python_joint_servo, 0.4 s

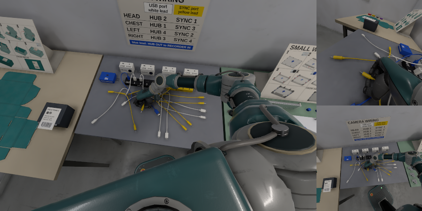R joints 44 36 -83 75 105 -39 -44, 446 -38 -1, -31 16 -94, 45 89 1, 8, tips 18 31 107, 18 63 108, 6 43 74, -10 40 66, -21 39 59. Torso joints 842. Base. Head -18 65. Camera 111 -22 741, 39 -13 -91, -31 -95 0
arm.servo_j([0.768, 0.629, -1.445, 1.301, 1.832, -0.677, -0.769])
arm.gripper.move(0.008)
arm.move_thumb(0.018, 0.031, 0.107)
arm.move_index(0.018, 0.063, 0.108)
arm.move_middle(0.006, 0.043, 0.074)
arm.move_ring(-0.010, 0.040, 0.066)
arm.move_little(-0.021, 0.039, 0.059)
torso.move(0.842)
base.move(0.000, 0.000, 0.000)
head.move(-0.316, 1.142)

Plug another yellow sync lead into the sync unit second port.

arm.servo_j([0.768, 0.629, -1.445, 1.301, 1.832, -0.678, -0.770])
arm.gripper.move(0.000)
arm.move_thumb(0.018, 0.034, 0.106)
arm.move_index(0.019, 0.056, 0.108)
